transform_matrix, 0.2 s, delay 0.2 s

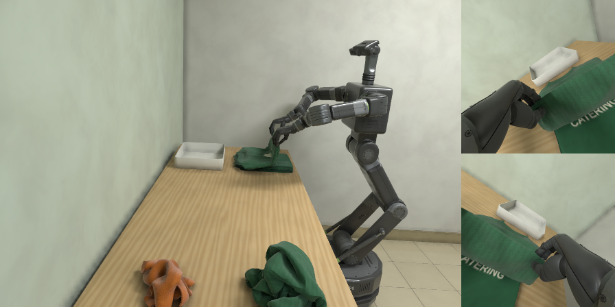R 456 -205 166, 27 10 -96, 96 -1 27, 1, tips 18 43 123, 22 60 126, 4 58 126, -13 52 122, -28 53 109. L 456 22 166, 27 -10 -96, -96 1 -27, 1, tips 19 -43 122, 23 -61 126, 3 -58 125, -13 -53 122, -28 -53 109. Base. Camera 682 1953 678, 2 -96 -29, -100 -4 5
right matrix: -0.021 0.962 0.271 0.456 0.995 -0.008 0.104 -0.205 0.102 0.271 -0.957 0.166; gripper: 0.001; thumb: 0.018 0.043 0.123; index: 0.022 0.060 0.126; middle: 0.004 0.058 0.126; ring: -0.013 0.052 0.122; little: -0.028 0.053 0.109
left matrix: -0.034 -0.963 0.267 0.456 -0.995 0.007 -0.101 0.022 0.095 -0.270 -0.958 0.166; gripper: 0.001; thumb: 0.019 -0.043 0.122; index: 0.023 -0.061 0.126; middle: 0.003 -0.058 0.125; ring: -0.013 -0.053 0.122; little: -0.028 -0.053 0.109
base: 0.000 0.000 0.000

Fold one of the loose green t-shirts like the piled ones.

right matrix: -0.024 0.953 0.303 0.498 0.995 -0.008 0.104 -0.206 0.101 0.304 -0.947 0.208; gripper: 0.000; thumb: 0.020 0.074 0.104; index: 0.019 0.035 0.115; middle: 0.005 0.045 0.120; ring: -0.013 0.050 0.122; little: -0.028 0.052 0.109
left matrix: -0.037 -0.954 0.297 0.499 -0.995 0.007 -0.103 0.022 0.096 -0.300 -0.949 0.208; gripper: 0.000; thumb: 0.020 -0.073 0.105; index: 0.019 -0.037 0.116; middle: 0.004 -0.046 0.120; ring: -0.013 -0.052 0.122
